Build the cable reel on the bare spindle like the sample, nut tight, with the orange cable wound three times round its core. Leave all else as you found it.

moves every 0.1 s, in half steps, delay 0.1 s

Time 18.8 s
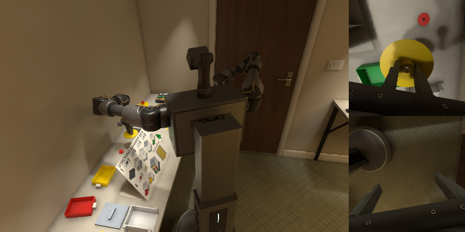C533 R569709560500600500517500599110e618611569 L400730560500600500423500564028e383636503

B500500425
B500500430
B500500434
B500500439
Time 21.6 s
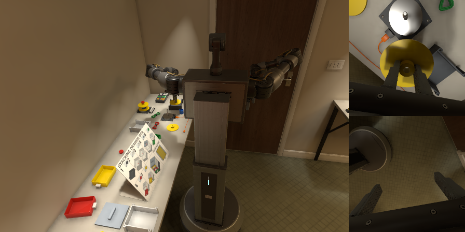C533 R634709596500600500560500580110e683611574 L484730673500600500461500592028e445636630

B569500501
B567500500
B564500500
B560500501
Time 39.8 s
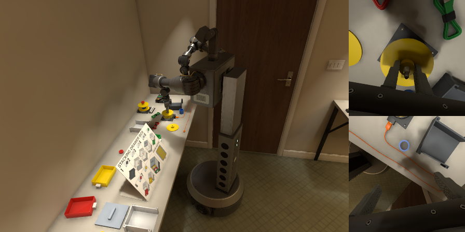C533 R510709678500600500443500582110e539611723 L464747654500600499483501599029e452646604

L498444504
L498448504
L500456500
L500474498
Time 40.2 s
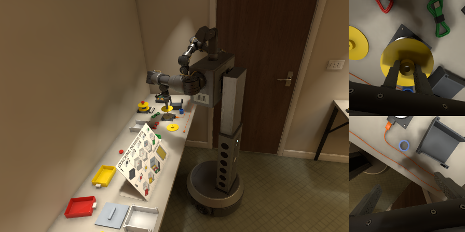C533 R510709678500600500443500582110e539611723 L463736655500600500483500599029e449638603

L502490498
hold
L500498500
hold
hold
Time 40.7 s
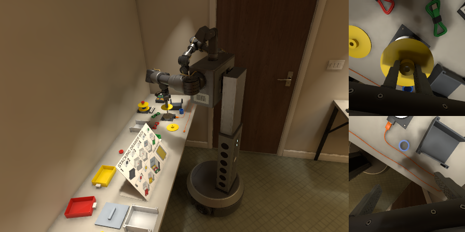C533 R510709678500600500443500582110e539611723 L463733655500600500483500599029e448636603

L508500478
L516500456
L526500428
L532498408
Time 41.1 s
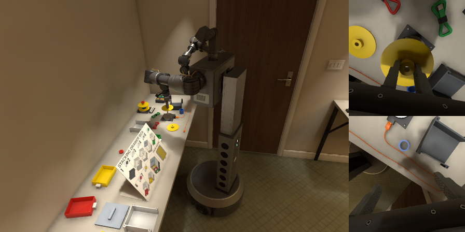C533 R510709678500600500443500582110e539611723 L466733649500600500483500599029e446636600

L536498400
L536500404
L530500422
L520500446
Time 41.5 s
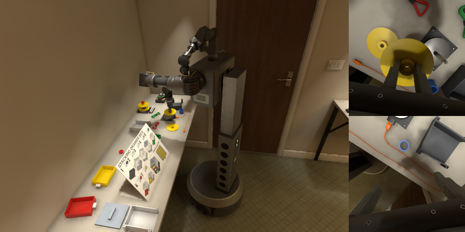C533 R510709678500600500443500582110e539611723 L472733630500600500483500599029e438636590

L510500472
hold
hold
hold
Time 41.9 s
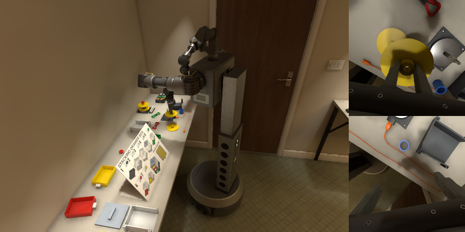C533 R510709678500600500443500582110e539611723 L474733625500600500483500599029e436637587

L494500518
L486502536
L478502560
L474504578
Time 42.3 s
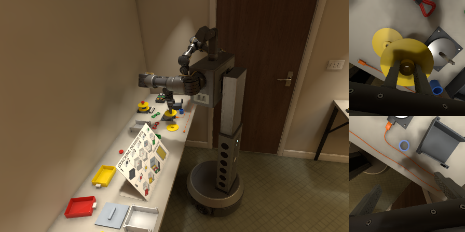C533 R510709678500600500443500582110e539611723 L472733629500600500483500599029e437637588

L468504588
L468504592
L472502578
L478504560
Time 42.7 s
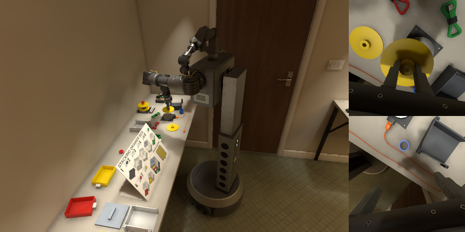C533 R510709678500600500443500582110e539611723 L466734647501600499483501599029e443637597

L484508540
L490514522
L496518510
L498522502
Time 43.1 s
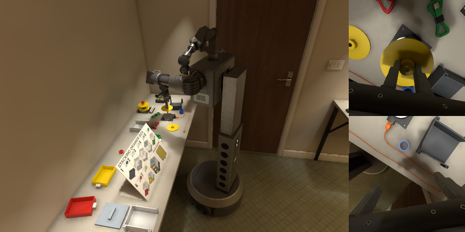C533 R510709678500600500443500582110e539611723 L463736655500600500483500599029e449638603

L500524500
L500526500
L500530500
L500536500
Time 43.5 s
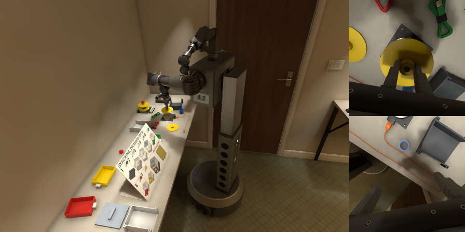C533 R510709678500600500443500582110e539611723 L463741655500600500483500599029e450642603

L500560500
L500582500
L494506506
L492506508500500498500
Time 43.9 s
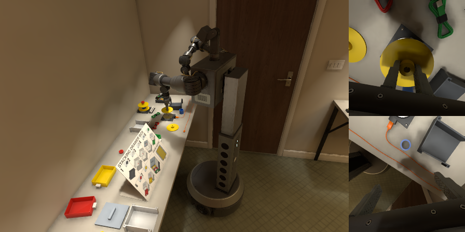C533 R512708677500600500443499582110e539611723 L464743654499600500484500599029e452643605

hold
hold
hold
L490482510
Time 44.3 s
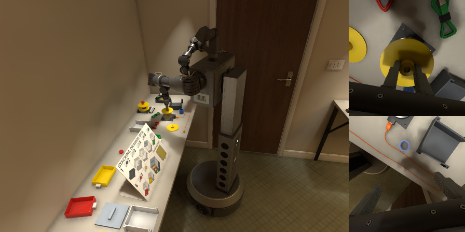C533 R511708677500600500443500582110e539611723 L464742655501600499483501599029e451643604

L490474510
L492462510
L492456508
L492456508
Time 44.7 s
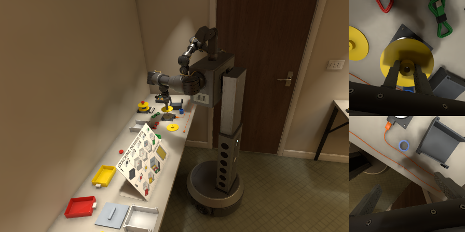C533 R510709678500600500443500582110e539611723 L463738655501600498484502599029e450640604

L496466504
L500482502
hold
hold
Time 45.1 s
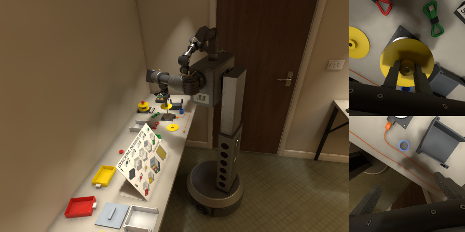C533 R510709678500600500443500582110e539611723 L462732656500600500483500599029e449635604

hold
hold
L508500480
L516500456
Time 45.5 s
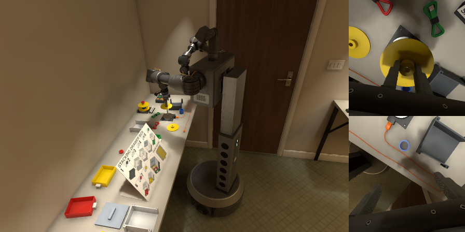C533 R510709678500600500443500582110e539611723 L462732656500600500483500599029e449635604

L524500428
L532498410502500502500
L536498402
L536500404
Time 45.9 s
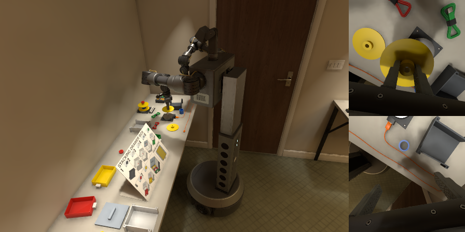C533 R510709678500600500443500582110e539611723 L468732641499600501483499599029e442635595

L528500422500500500500
L520500446
L510500472
hold
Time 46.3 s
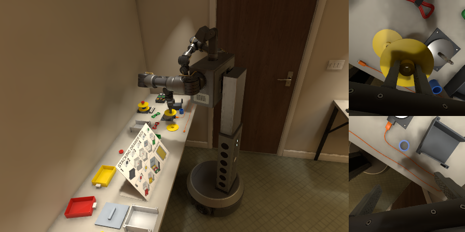C533 R510709678500600500443500582110e539611723 L473732626498600502483498599029e436636587

hold
hold
L496502518
L488502536
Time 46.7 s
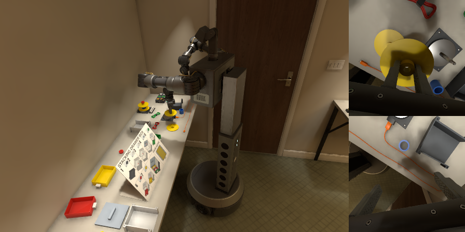C533 R510709678500600500443500582110e539611723 L473732626498600501483499599029e436636587

L480504560
L474506576500500498500
L472508588
L472506588500500500500
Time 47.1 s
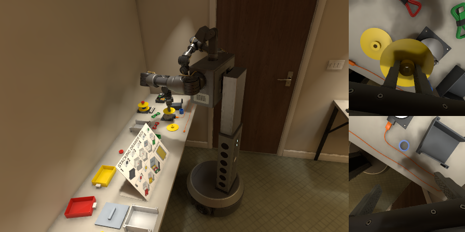C533 R510709678500600500443500582110e539611723 L469733639500600500483499599029e439637592

L476506574500500500500
L480506558
L488510536500500500500
L492514520
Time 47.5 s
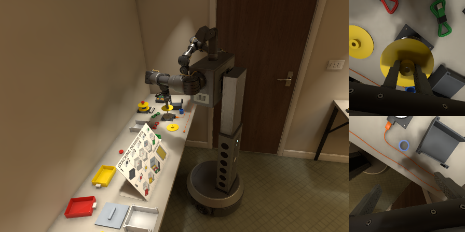C533 R510709678500600500443500582110e539611723 L464734653500600500483500599029e447637601

L496520508
L498522502
L500524500
L502526500
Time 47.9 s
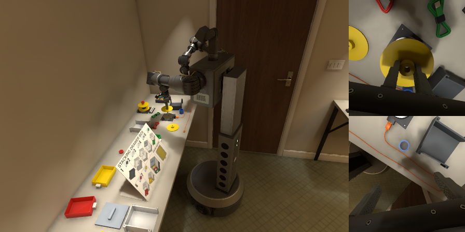C533 R510709678500600500443500582110e539611723 L463739655500600500483500599029e449640603

L500530500
L500536500
L498552504
L498558504
